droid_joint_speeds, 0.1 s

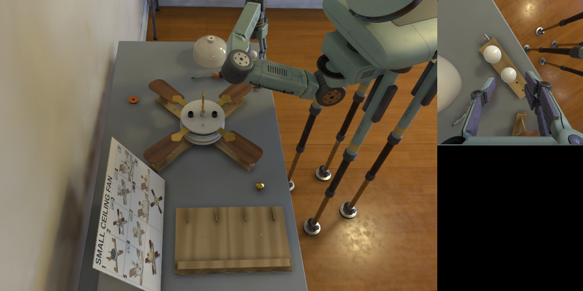R joints 15 104 79 115 66 96 13, 323 -388 890, -6 10 -99, -55 82 12, 56. Torso joints 587. Base. Camera 1072 823 2042, -27 -54 -79, -92 39 5

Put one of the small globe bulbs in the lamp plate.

[0.00, -0.02, 0.04, 0.03, 0.03, -0.03, -0.01, 0.53, 0.000, 0.000, 0.000, 0.00]
